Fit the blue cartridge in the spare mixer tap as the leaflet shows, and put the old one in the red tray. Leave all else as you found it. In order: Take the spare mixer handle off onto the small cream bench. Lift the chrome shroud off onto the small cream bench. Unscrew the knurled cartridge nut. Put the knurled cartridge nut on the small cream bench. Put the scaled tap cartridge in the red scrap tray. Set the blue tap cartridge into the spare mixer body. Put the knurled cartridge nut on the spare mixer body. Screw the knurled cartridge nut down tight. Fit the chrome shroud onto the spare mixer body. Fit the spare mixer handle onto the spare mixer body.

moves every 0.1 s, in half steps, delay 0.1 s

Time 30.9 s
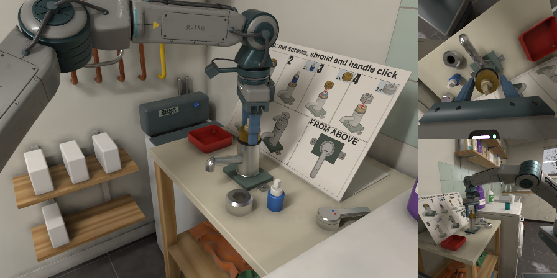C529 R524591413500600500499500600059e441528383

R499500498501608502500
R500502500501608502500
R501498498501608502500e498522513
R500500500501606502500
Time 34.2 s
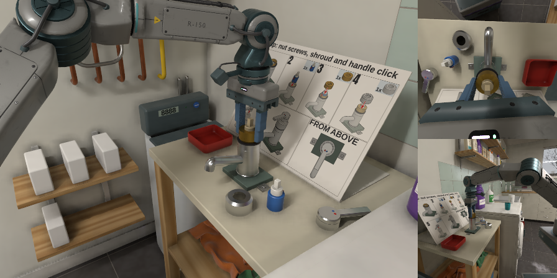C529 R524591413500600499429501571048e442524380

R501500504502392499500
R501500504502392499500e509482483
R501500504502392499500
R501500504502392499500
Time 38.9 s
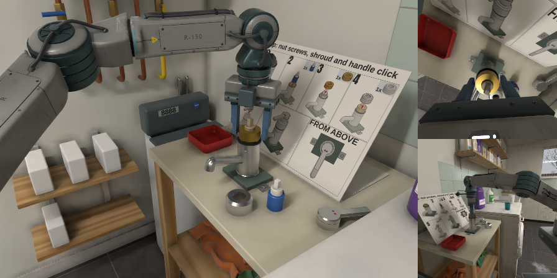C529 R524591413500600500589500455058e439538389

R499500498500500500460
R499500498500500500460e499506504
R500500500500498500460
R500500500500498500490
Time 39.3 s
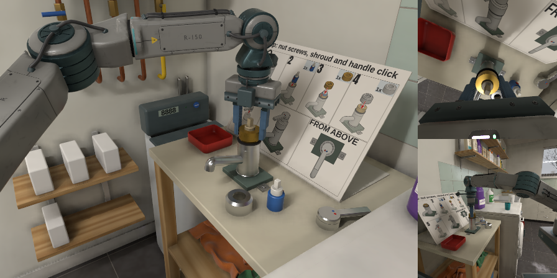C529 R524591413500600500588500453049e439539390

R500500500500494500490
R500500500500460500490
R500500500499420498500
R500500500499398498500e500484492
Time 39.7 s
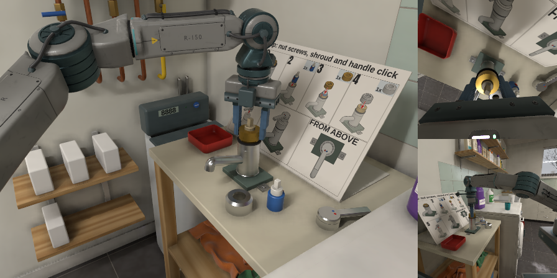C529 R524591413500600500593501464049e439538389

R500500500499392498500
R500500500501392498500e502484491
R502500499501392498500
R502500499501392498500
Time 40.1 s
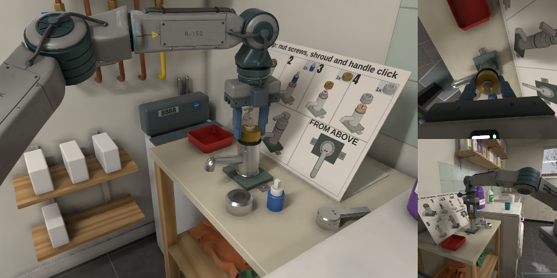C529 R524591413499600500587501549049e440533387

R502500499501392498500e501480489
R502500501501394498500
R502500501501394498500
R502500501501392498500e502480487
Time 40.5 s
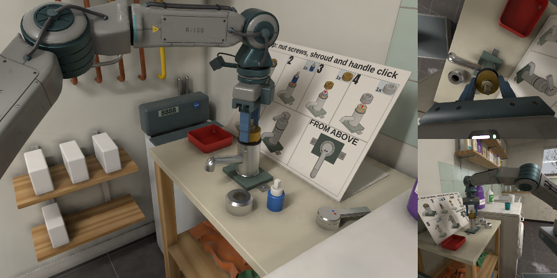C529 R523591413499600499525501597049e441529384

R502500501501392498500
R503500503502392499500
R501500504502392499500e506480486
R501500504502392499500
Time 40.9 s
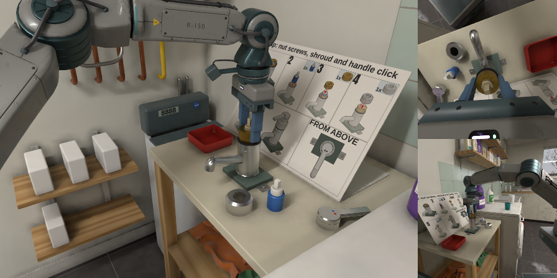C529 R524591413500600499457501590049e442526381

R501500504502392499500
R501500504502392499500e507482483
R501500504502392499500
R501500504502392499500
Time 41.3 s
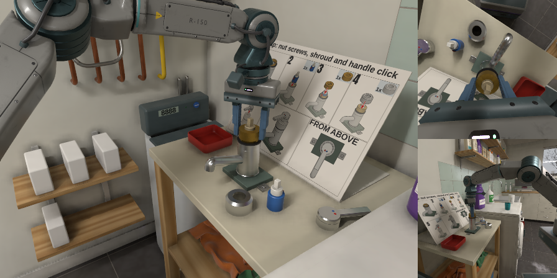C529 R524591413500600499405500532049e443522378

R499500504502392499500e509482483
R499500504502392499500
R499500504502392499500
R499500504502392499500e511484480
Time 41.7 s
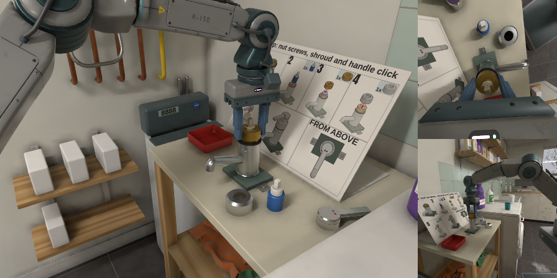C529 R524590413500600499411500454049e446518374

R497500505502398499500
R497500505502434499500
R497500505502474499500
hold
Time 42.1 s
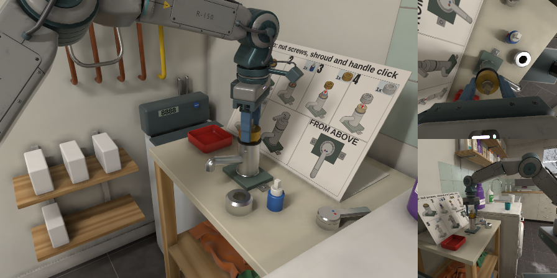C529 R524590413500600499461500408049e448515370

hold
R500500500500500500500
hold
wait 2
R498500501500500500510
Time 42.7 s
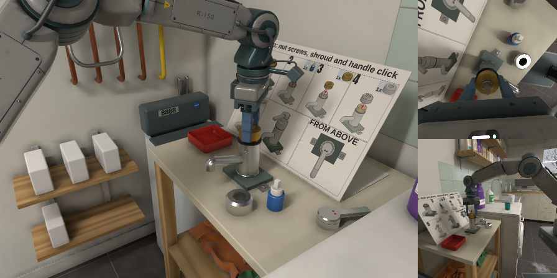C529 R524590413500600499463499407049e448515370

R500500500
hold
R502500499500502500500
hold
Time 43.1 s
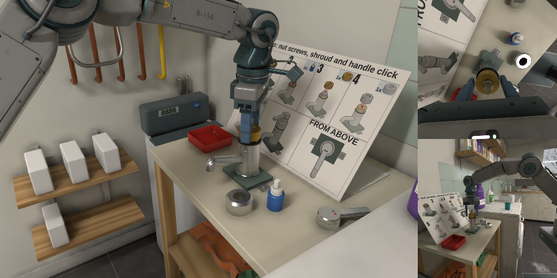C529 R524590413500600499463499407059e448515370

R498500501502532499500
R497500503502576499500
R497500503501602502500e485514521
R500500500501606502500
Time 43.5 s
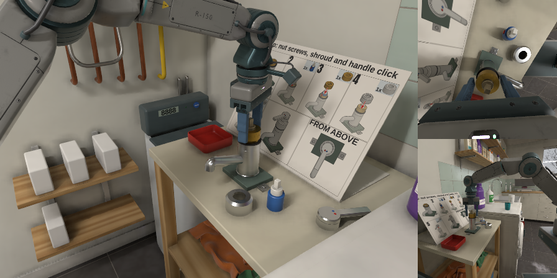C529 R524590413501600500439500420059e447515371

R502500499500606500500
R500500500500608500500e487520520
R499500502501608502500
R498500501501608502500
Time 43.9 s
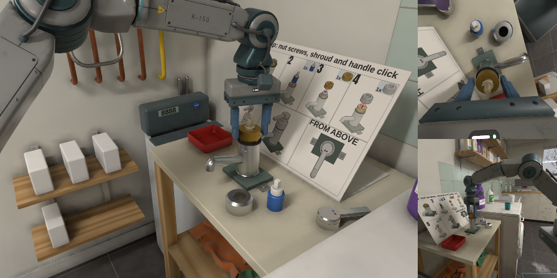C529 R524590413501600500401501488059e445519375

R501498498501608502500e489520520
R502500499498606501500
R501502502498606501500
R500500500501608502500e493520517
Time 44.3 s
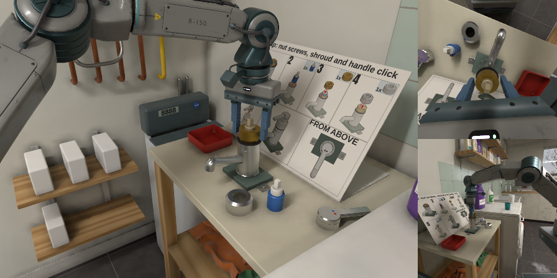C529 R524590414500600499429501570059e442524380

R499498498502608501500
R500500500500608500500
R500500500501608502500e494524516
R500500500501606502500
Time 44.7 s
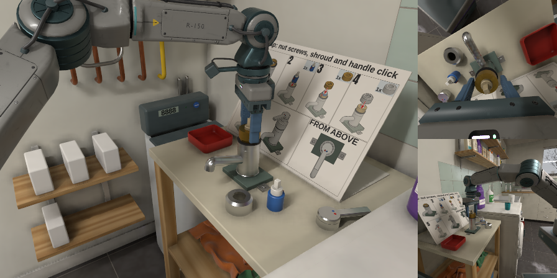C529 R524590413500600500491500600059e441527383

R500502500500606500500
R501500498500608500500e496520514
R500500500501608502500
R500500500501608502500
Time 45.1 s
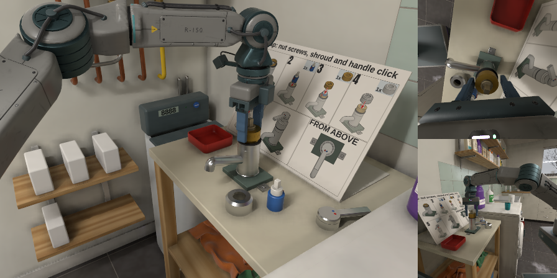C529 R524590413500600500573500569059e439533386

R500498500501608502500e497522511
R500500500500606500500
R500502500500606500500
R499500498501606502500e498518509
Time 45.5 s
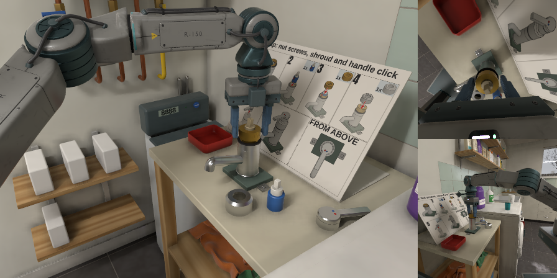C529 R524590414500600500600500506059e439536388

R502500499501576502500
R501500502500532500500
hold
R499500498500500500460
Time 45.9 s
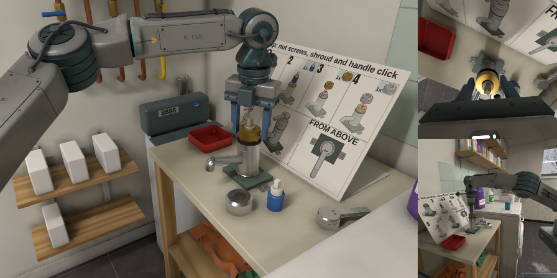C529 R524590413500600501588500453059e439539390

R502500499500500500460
R502500499500500500460
R500500500500500500490
R500500500500498500490
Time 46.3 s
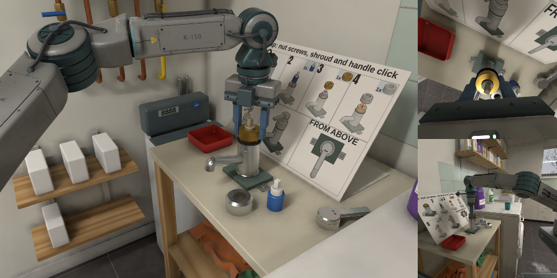C529 R524590413500600500588500453049e439539390

R500500500500468500490
R500500500500426500500e503490495
R500500500499400498500
R500500500499392498500
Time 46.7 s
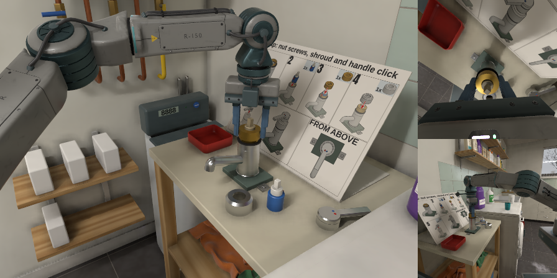C529 R524590413500600500599500487049e439537389

R500500500499392498500e502482491
R500500500499392498500
R500500500501392498500e501480489
R502500501501392498500
